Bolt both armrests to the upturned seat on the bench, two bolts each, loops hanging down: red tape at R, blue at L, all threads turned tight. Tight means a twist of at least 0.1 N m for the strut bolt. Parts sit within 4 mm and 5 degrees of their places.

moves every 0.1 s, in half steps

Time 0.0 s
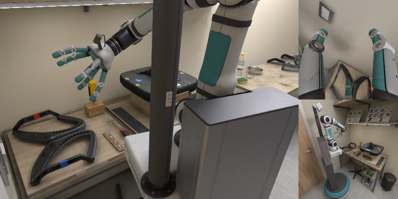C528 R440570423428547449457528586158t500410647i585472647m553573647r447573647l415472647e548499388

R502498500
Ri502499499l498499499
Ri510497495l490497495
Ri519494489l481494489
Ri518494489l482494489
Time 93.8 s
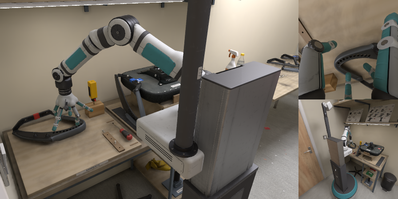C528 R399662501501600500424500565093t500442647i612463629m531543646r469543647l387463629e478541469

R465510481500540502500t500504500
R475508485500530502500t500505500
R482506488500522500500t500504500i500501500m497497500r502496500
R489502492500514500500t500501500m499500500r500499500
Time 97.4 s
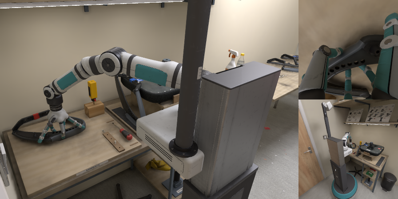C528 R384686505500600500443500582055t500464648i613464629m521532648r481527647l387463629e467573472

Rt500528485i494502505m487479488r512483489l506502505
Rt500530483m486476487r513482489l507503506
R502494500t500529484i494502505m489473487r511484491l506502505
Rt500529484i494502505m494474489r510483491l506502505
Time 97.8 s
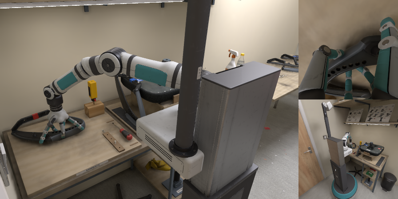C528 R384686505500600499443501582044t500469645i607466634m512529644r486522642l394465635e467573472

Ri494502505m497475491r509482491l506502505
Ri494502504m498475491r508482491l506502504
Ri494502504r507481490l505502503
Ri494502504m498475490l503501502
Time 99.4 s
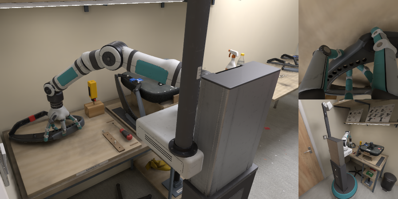C528 R387680502501600499438502579044t500468645i590471645m516528646r488522643l411471645e468564471

R558474465502464502500
R562484474502448502500
R560490488502436502500t500529484m501474489r499477489
R549494500500432502500
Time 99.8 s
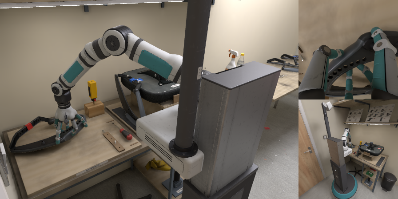C528 R400677497501600499414501551044t500468645i590471645m516528646r488522643l411471645e473550468

R537494508500432502500
R527494510502432502500
R518492510501432504500t500528485m501474489r498477489
R510494510500432502500
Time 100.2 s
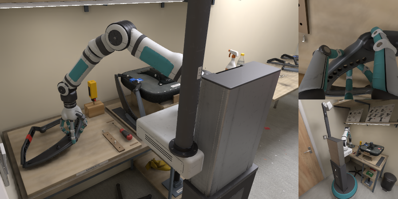C528 R405677498501600500400501508044t500468645i590471645m517527646r488522643l411471645e475546469

R504496509500432502500
R496496507499434504500t500529485m502474490r497476489
R491494504499434504500
R485494501499432504500
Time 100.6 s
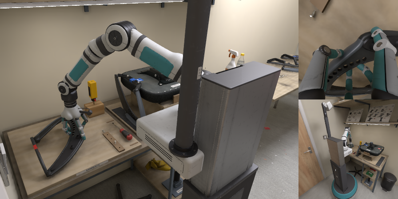C528 R405677500501600501412501453044t500468645i590471645m517527646r487522643l411471645e475547470

R480494496497432504500
R475494491497432504500t500528485m503474489r496476488
R472494486497432504500
R471496482498432502500
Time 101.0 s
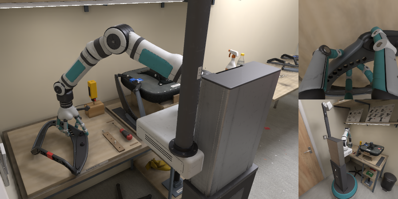C528 R399677499500600501447500415044t500468645i590470645m517527646r487522643l411471645e473550469

R468494477498432502500
R467494471498432502500m504475490r496475488
R470496465498432502500
R472500459496432501500
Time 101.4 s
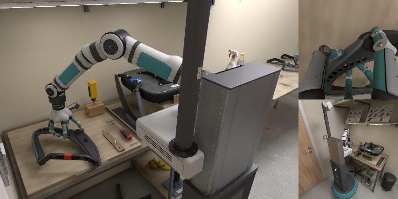C528 R392678494500600501489501401044t500468645i590470645m518527646r486522643l411471645e470554466

R475506454496434499500
R480512457498444500500
R487516465498456500500
R493518474496470499500
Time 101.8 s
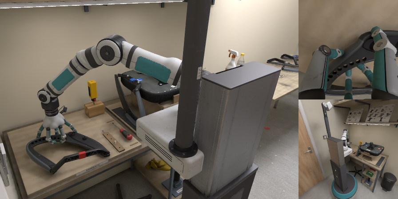C528 R386681484500600501538501407044t500467645i590470645m517527646r486521643l411471645e467559462

R497518483496482501500
R502514492498490502500
R503508496
R502502498m506476491r497476488
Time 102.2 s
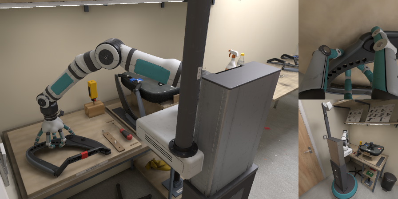C528 R385685482499600500546500411044t500467646i590470644m517526645r485520643l411471645e466562461

hold
hold
hold
R502494500500500500500
R502498498502500498500t500516494i499501500m499490497r500488495
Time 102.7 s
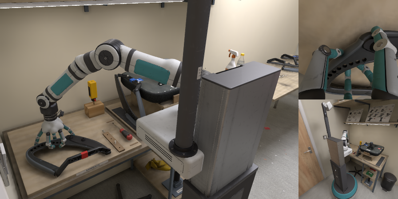C528 R385686482500600500546500411044t500466646i590470644m517526645r484520643l411471645e466562461

R502500498t500499500i500499500m500499500r501500500
Ri500501500m501500500r499500500
R504496501i500501500m502500500r499500500
R504494501t500500499i500501500m502501500r498500500
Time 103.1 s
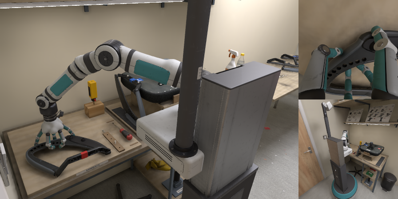C528 R385686482500600501546501411047t500464646i591469644m516527645r484521643l411471645e466563461

R504492501m502501500r498501500
R504484499t500496499i501500500m505504500r496504500l498499499
R504474499t500491500i510497495m509508500r491512502l489496494
R506456501i513496492m508508501r492512503l484495491
